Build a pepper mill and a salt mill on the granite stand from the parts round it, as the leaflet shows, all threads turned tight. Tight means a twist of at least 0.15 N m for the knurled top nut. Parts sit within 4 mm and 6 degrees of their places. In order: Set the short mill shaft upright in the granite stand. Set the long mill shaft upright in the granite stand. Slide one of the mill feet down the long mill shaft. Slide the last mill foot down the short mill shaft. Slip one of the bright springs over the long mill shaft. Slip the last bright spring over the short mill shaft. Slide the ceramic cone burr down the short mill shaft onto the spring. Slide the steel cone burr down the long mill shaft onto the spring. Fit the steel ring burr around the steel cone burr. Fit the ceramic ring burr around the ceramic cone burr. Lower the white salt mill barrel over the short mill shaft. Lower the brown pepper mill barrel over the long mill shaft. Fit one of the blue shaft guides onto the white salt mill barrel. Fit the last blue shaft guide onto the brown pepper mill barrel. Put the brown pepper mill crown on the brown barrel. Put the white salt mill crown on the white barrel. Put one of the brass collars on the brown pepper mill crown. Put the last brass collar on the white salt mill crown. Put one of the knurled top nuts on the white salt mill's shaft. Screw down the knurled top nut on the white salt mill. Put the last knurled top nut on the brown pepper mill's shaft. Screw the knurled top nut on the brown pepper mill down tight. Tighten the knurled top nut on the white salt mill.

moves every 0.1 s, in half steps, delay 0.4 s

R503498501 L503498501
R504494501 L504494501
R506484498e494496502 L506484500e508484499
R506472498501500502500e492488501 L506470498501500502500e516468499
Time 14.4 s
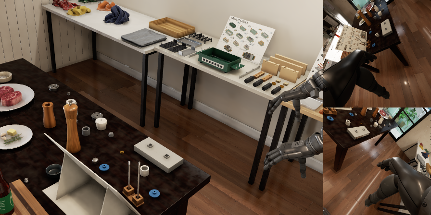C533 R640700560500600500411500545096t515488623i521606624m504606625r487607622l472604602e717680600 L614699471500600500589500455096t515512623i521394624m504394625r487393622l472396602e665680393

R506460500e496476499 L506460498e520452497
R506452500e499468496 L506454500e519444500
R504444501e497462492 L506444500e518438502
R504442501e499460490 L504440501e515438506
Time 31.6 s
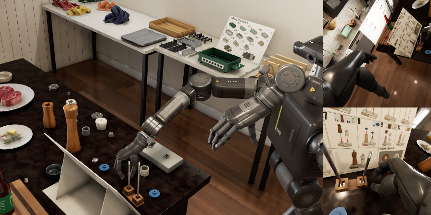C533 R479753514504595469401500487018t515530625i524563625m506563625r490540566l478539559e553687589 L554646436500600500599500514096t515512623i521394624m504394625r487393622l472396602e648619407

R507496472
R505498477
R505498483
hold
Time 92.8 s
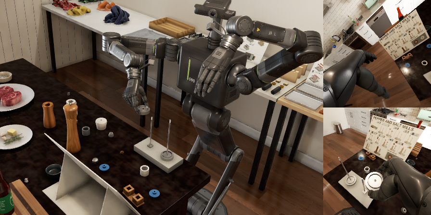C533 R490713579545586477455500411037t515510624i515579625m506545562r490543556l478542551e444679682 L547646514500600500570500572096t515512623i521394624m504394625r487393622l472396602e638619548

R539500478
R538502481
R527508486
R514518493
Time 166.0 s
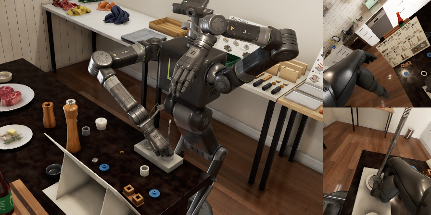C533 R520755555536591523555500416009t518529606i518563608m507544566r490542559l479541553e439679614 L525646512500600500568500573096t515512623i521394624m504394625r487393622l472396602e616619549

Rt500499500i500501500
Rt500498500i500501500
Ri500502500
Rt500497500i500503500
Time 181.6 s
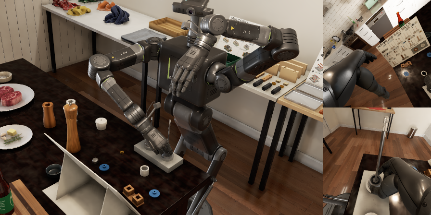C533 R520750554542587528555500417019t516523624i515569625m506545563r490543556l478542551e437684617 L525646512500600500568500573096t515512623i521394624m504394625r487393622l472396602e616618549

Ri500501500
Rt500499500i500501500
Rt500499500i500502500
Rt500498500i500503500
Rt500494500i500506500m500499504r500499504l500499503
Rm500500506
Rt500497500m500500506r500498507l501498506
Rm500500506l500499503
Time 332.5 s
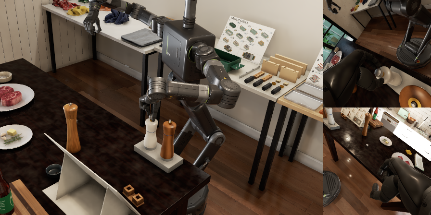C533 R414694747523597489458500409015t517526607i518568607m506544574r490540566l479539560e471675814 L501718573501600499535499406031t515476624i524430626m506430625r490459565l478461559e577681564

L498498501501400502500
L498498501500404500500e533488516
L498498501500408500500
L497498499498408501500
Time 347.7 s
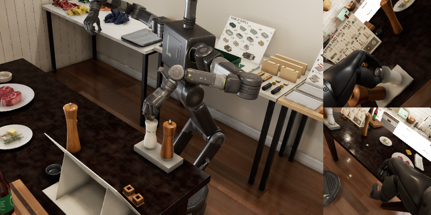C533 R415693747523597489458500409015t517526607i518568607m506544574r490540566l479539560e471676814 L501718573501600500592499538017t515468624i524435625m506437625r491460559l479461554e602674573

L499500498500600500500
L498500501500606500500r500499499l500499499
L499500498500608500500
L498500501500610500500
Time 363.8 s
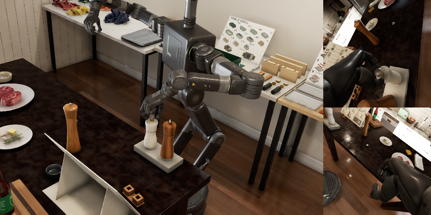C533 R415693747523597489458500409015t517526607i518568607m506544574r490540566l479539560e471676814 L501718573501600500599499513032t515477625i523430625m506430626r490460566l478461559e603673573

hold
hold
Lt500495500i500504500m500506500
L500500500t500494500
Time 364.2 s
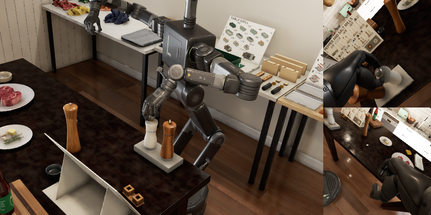C533 R415693747523597489458500409015t517526607i518568607m506544574r490540566l479539560e471676814 L501718573500600500578500563032t515477625i523430625m506430626r490460566l478461560e598675570

Lt500494500i500505500m500506500
Lt500495500i500505500m500506499
Lt500500499i500505500m500504499
Lt500497499i500501500m500502499
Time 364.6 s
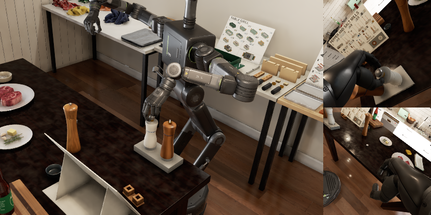C533 R415693747523597489458500409015t517526607i518568607m506544574r490540566l479539560e471676814 L501718573500600500573501569027t515474625i523432625m506433626r490460566l478461560e596676569

Lt501490497i500502499m500504498r500500499l501500499
Lt502483495i499505498m500506497r500500497l501500497
Lt502481494i499507497m499508496
Lt501482495m499509497r500500497l501500497
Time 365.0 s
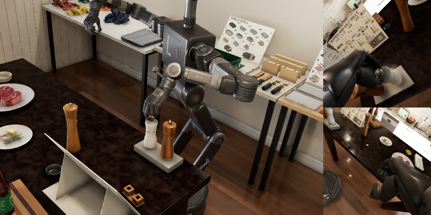C533 R415693747523597489458500409015t517526607i518568607m506544574r490540566l479539560e471676814 L501718573500600500573500568020t515472625i524437626m506437626r490460566l478461560e596676569

L500498500500514500500i499507498r500500497l501500497
L500498500502548499500t501488497i499505499m500507498r500500497
L500500500502580499500t500489497r500500497l500500498
L502500499501592502500t500488496r500500497l500500498
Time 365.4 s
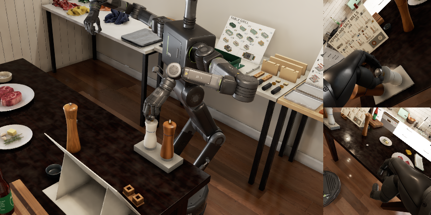C533 R415693747523597489458500409015t517526607i518568607m506544574r490540566l479539560e471676814 L501718573500600500573500568018t515470624i524437625m506437625r490460564l479461557e596676569

L501500497501594502500t500485496i499507498m500508497l500499498
L499500498501592502500t500483495i499508498r499499498
L497500499500594500500l500499499
L497500499500596500500l500499499
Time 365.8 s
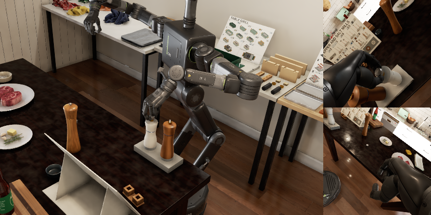C533 R415693747523597489458500409015t517526607i518568607m506544574r490540566l479539560e471676814 L501719573501600500593499537018t516470624i524436625m506437626r491460560l479461554e602673573

L499500498500602500500r500499499
L499500498500608500500
L500500500500610500500t499483495r500499499l500499499
L498500501500610500500e405528472
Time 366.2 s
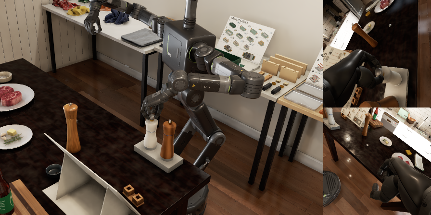C533 R415693747523597489458500409015t517526607i518568607m506544574r490540566l479539560e471676814 L501719573500600500596499474018t516470624i524437625m506437625r490459558l479460552e599675571

L500500500500610500500
L499498498499590498500m500509496r500498499
L500500500499550498500
hold
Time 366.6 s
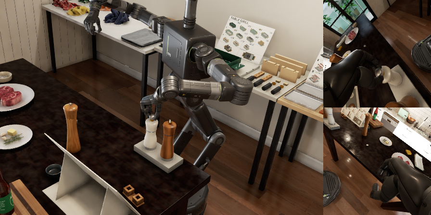C533 R415693747523597489458500409015t517526607i518568607m506544574r490540566l479539560e471676814 L501719573500600500553500415018t516470624i524437625m506437626r490458557l478459551e583680565

hold
hold
hold
hold
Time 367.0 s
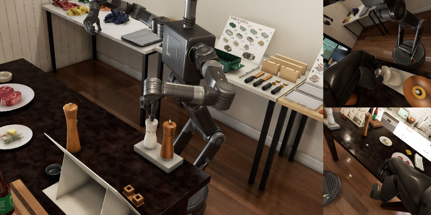C533 R414694747523597489458500409015t517526607i518568607m506544574r490540566l479539560e471676814 L501719573499600501506501400018t515470624i524437625m507437625r490457556l478458551e572683563

L502500499
hold
hold
hold
Lt500491498i499504499m500505499
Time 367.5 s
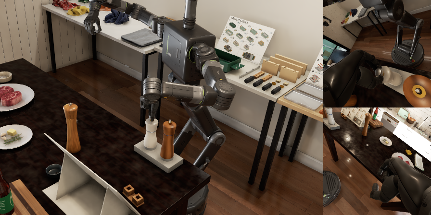C533 R415693747523597489458500409015t517526607i518568607m506544574r490540566l479539560e471676814 L501719573500600500506500400018t515470624i524437625m507437625r490457556l478458550e572683563

Lt500499500i500501500m500501500
Lt500501500i500499500m500499500
Lt500501500i500498500m500498500
Lt500501500i500497500m500498500
Lt500502500i500497500m500497500
Lt500505500i500496500m500495500r500501502l500501501
Lt500504500r500502506l500502505
Li500498500r500502504l500501504
Lr500503504l501501506
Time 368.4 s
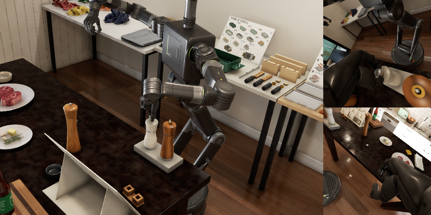C533 R415693747523597489458500409015t517526607i518568607m506544574r490540566l479539560e471676814 L501719573500600500506500400024t515473625i524434625m507434626r490457556l478458550e572683563

Lr500502504
L500498500l501501504
L500498500500482500500l500500502
L500498500500442500500r500500502
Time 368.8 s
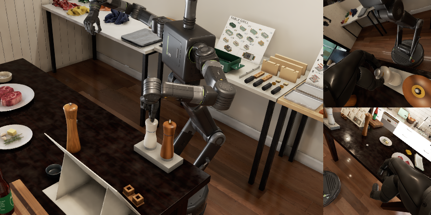C533 R415693747523597489458500409015t517526607i518568607m506544574r490540566l479539560e471676814 L501719573500600500506500400031t515476625i524431625m507430626r490459560l478460555e572683563

L502498499500408500500
L503498501500392500500r500499501
L503498501501392502500r500499501
L501496502501390502500
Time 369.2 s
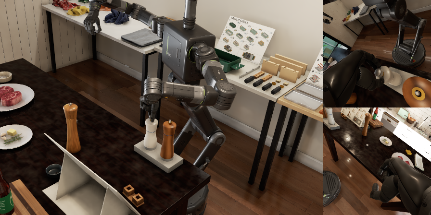C533 R415694747523597489458500409015t517526607i518568607m506544574r490540566l479539560e471676814 L501719573500600500514500401031t515477625i524431625m507430626r490461564l479461559e573683563

L500496500501394502500
L498498501501398502500
L498498501499404503500e539484520
L498498501498408501500
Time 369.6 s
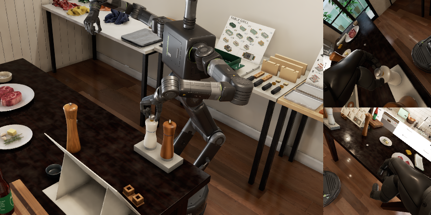C533 R415693747523597489458500409015t517526607i518568607m506544574r490540566l479539560e471676814 L501719573501600500577499436032t515477625i524431625m507430626r490460566l479461559e590678567

L498498501500408500500
L498500501500408500500
L497500499501404502500
L497498497499424503500
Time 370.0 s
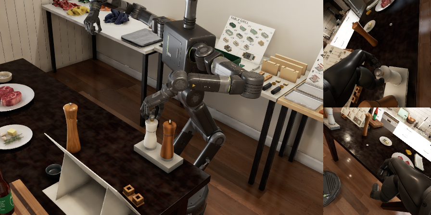C533 R415693747523597489458500409015t517526607i518568607m506544574r490540566l479539560e471676814 L501719573501600500600499501032t515477625i524431625m507430626r490460566l479461559e602673573

L497498497498458501500
hold
hold
Lt500494500i500505500m499506500
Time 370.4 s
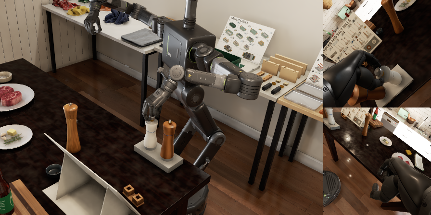C533 R415693747523597489458500409015t517526607i518568607m506544574r490540566l479539560e471676814 L501719573499600500577501564032t515477625i524431625m507430626r490460566l479461559e598675570

hold
L500498500t500494500i500505500m500506500
Lt500495500i500506500m500506500
Lt500500499i500506500m500506500
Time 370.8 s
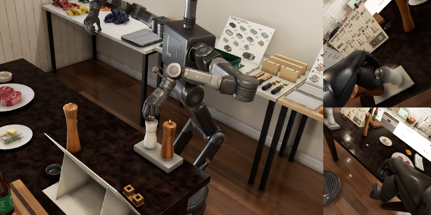C533 R415693747523597489458500409015t517526607i518568607m506544574r490540566l479539560e471676814 L501719573500600499573501569029t515475625i524432626m507431626r490460566l479461559e596676569

Lt500495498i499502499m500503498
Lt501486496i499503498m500504497r500500498l500500498
Lt502479494i499505497m500505496r500500497
Li499508498m500508497l501500497
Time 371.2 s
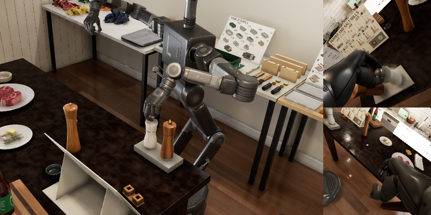C533 R415693747523597489458500409015t517526607i518568607m506544574r490540566l479539560e471676814 L501718573500600499573500569020t515472625i524437626m506438627r490460566l479461559e596676569

Lr500500497
L500498500502520499500t501484495i498510497r500500497l501499498
L500500500502558499500m499508496r500500497l500500498
L502500499500586500500r500500497l500500498
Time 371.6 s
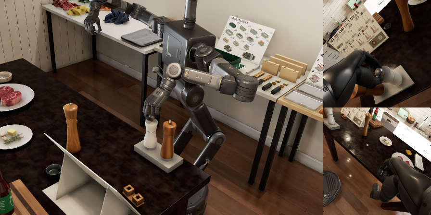C533 R415693747523597489458500409015t517526607i518568607m506544574r490540566l479539560e471676814 L501719573500600499573500569017t515469624i524436625m506437625r490460564l479461558e596676569

L502500499501594502500e531492517
L499498498501592502500r500499497l500499498
L497498499501592502500
L499500498500594500500
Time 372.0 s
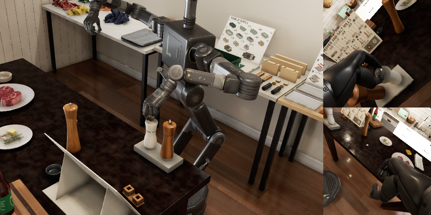C533 R415693747523597489458500409015t517526607i518568607m506544574r490540566l479539560e471676814 L501719573501600500587499549017t515469624i524437625m506438625r490460560l479460555e599674571

L499500498500598500500m500507498r499499499l500499498
L499500498500604500500
L498498501500608500500
L498500501500608500500i499509497r500499499
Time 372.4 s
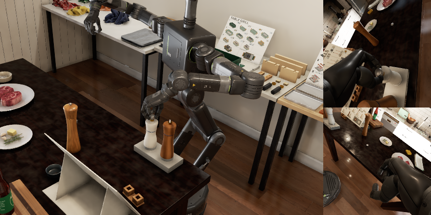C533 R415693747523597489458500409015t517526607i518568607m506544574r490540566l479539560e471676814 L501719573500600500599500487017t515469624i523437625m506439625r491459557l479459553e602674573

L500500500500608500500
L500500500500610500500
L500498500499584498500e421514487
L500498500499544498500
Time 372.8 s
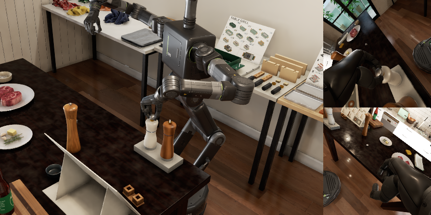C533 R415693747523597489458500409015t517526607i518568607m506544574r490540566l479539560e471676814 L501719573500600500559500419017t515469624i523437625m506438625r490458556l478458551e587679566

hold
hold
hold
hold
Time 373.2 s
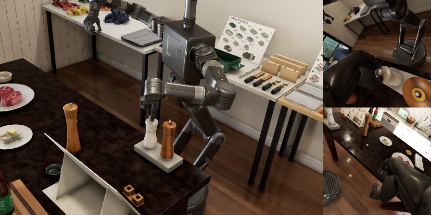C533 R415694747523597489458500409015t517526607i518568607m506544574r490540566l479539560e471676814 L501719573500600500507501400017t515469624i524437625m506438625r490458556l478458551e573683563

hold
hold
L500498500
hold
hold
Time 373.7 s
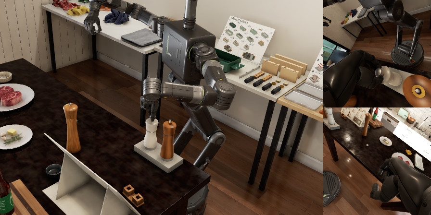C533 R415693747523597489458500409015t517526607i518568607m506544574r490540566l479539560e471676814 L501719573500600500506500400017t515469624i524437625m506438625r490458556l478458551e572683563

Lt500488497i499506499m500505498
Lt500497499i500502499m500501499
Lt500501500i500499500m500499500
Lt500501500i500499500m500499500
Lt500501500i500498500m500498500
Lt500502500i500498500m500497500
Lt500505500i500495500m500493500r500501502l500501501
Li500497500r500501504l500501504
Li500498500m500497500l501502506
Lr500501506
Ll500500502
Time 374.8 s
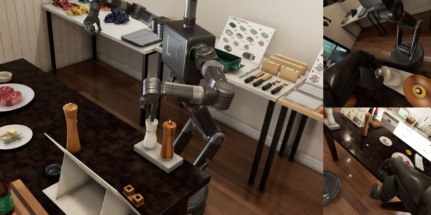C533 R415693747523597489458500409015t517526607i518568607m506544574r490540566l479539560e471676814 L501719573500600500506500400023t515472624i524434625m506435626r490458556l478458551e572683563

L500498500r500501505l500500502
L500498500500490500500r500500502
L500498500500454500500r500500502l501501502
L503498501500416500500
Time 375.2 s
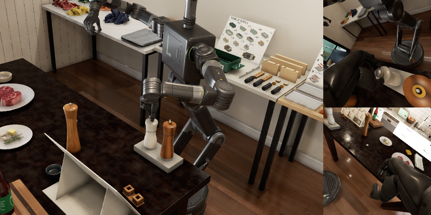C533 R415693747523597489458500409015t517526607i518568607m506544574r490540566l479539560e471676814 L501719573500600500506500400031t515476624i524431625m506430626r490460562l479461557e572683563

L504498501500396500500l500500501
L503498501501390502500
L500498500501390502500
L500498500501392502500
